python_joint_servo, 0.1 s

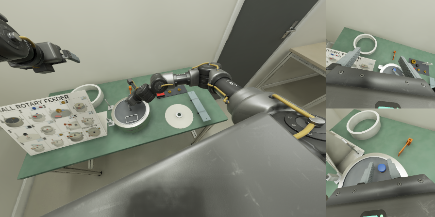R joints 68 23 -90 101 -30 -43 -83, 605 1 936, 61 47 -64, 62 -79 1, 37. L joints 138 24 -124 119 -57 -16 -2, 604 180 1233, 74 -4 -67, -5 -100 0, 110. Torso joints 790. Base. Camera 115 -28 1473, 51 -22 -83, -40 -92 0
right.servo_j([1.189, 0.408, -1.568, 1.756, -0.530, -0.745, -1.450])
right.gripper.move(0.037)
left.servo_j([2.402, 0.416, -2.167, 2.084, -0.999, -0.284, -0.027])
left.gripper.move(0.110)
torso.move(0.790)
base.move(0.000, 0.000, 0.000)

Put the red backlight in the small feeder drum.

right.servo_j([1.270, 0.448, -1.521, 1.777, -0.663, -0.638, -1.390])
left.servo_j([2.402, 0.414, -2.167, 2.084, -0.999, -0.283, -0.026])
